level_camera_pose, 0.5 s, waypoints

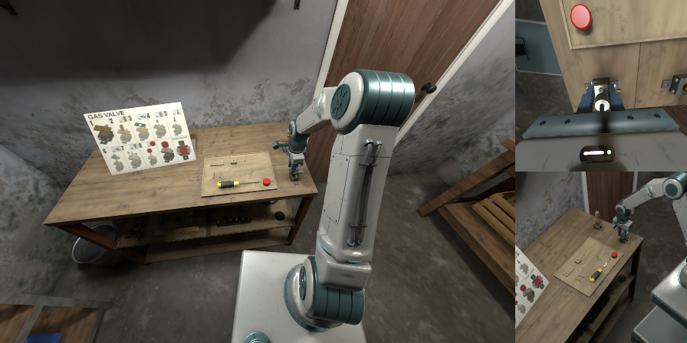R 160 610 534, 1 100 0, -12 0 99, 26. Camera 691, 0 77 64, 100 0 0
R540652384501600500488500599026

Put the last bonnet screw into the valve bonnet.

R526636387
